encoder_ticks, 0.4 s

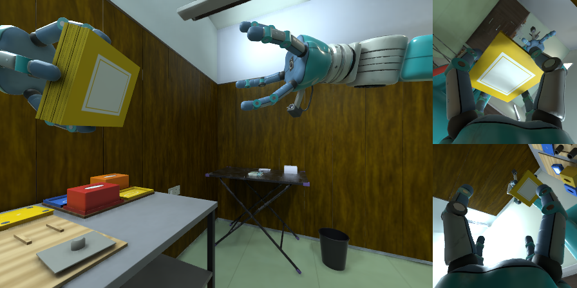R joints 79 66 -60 108 -6 31 20, 450 -51 375, 1 100 -1, -99 1 10, 126, tips 0 -70 123, 69 0 123, 0 70 123, -69 0 123. L joints 61 87 -44 120 -19 46 18, 382 161 319, 0 -96 -28, 99 -4 13, 100, tips 0 58 125, 54 0 124, 0 -55 124, -54 0 124. Torso joints 378. Base. Head 0 0. Camera 168 0 242, 100 0 0, 0 -100 0
2949,2799,1371,3272,1980,2404,2280,126,0,-70,123,69,0,123,0,70,123,-69,0,123,2747,3033,1546,3412,1830,2573,2252,100,0,58,125,54,0,124,0,-55,124,-54,0,124,378,0,0,2048,2049,2049

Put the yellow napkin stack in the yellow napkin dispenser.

2949,2799,1371,3272,1980,2405,2279,126,0,-70,124,70,0,123,0,70,123,-69,0,123,2850,2831,1487,3347,1770,2434,2327,85,0,50,126,41,5,124,0,-40,124,-41,5,124,378,0,0,2048,2049,2049
